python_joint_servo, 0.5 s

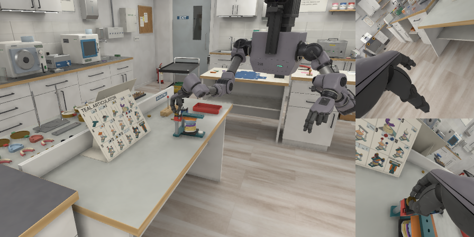R joints 47 -5 56 -42 -106 91, 614 -334 167, 1 -2 -100, -14 -99 1, 10, tips 15 36 122, 22 60 124, 5 63 125, -12 41 60, -27 39 55. L joints 7 40 129 40 -89 16, 470 360 214, 1 0 -100, -98 17 -1, 96, tips 15 10 124, 26 -103 125, 5 -104 125, -11 -40 66, -27 -37 59. Torso joints 733. Base. Camera 1635 517 650, -72 -59 -37, -64 77 0
right.servo_j([0.816, -0.087, 0.977, -0.740, -1.857, 1.588])
right.gripper.move(0.010)
right.move_thumb(0.015, 0.036, 0.122)
right.move_index(0.022, 0.060, 0.124)
right.move_middle(0.005, 0.063, 0.125)
right.move_ring(-0.012, 0.041, 0.060)
right.move_little(-0.027, 0.039, 0.055)
left.servo_j([0.122, 0.705, 2.244, 0.694, -1.550, 0.276])
left.gripper.move(0.096)
left.move_thumb(0.015, 0.010, 0.124)
left.move_index(0.026, -0.103, 0.125)
left.move_middle(0.005, -0.104, 0.125)
left.move_ring(-0.011, -0.040, 0.066)
left.move_little(-0.027, -0.037, 0.059)
torso.move(0.733)
base.move(0.000, 0.000, 0.000)

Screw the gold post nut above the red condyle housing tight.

right.servo_j([0.880, -0.082, 0.850, -0.708, -1.923, 1.770])
right.gripper.move(0.001)
right.move_thumb(0.016, 0.043, 0.121)
right.move_index(0.022, 0.057, 0.123)
right.move_middle(0.005, 0.057, 0.123)
right.move_ring(-0.012, 0.043, 0.056)
right.move_little(-0.027, 0.040, 0.052)
left.servo_j([0.119, 0.712, 2.245, 0.699, -1.548, 0.280])
left.move_middle(0.005, -0.105, 0.125)
left.move_little(-0.027, -0.038, 0.059)
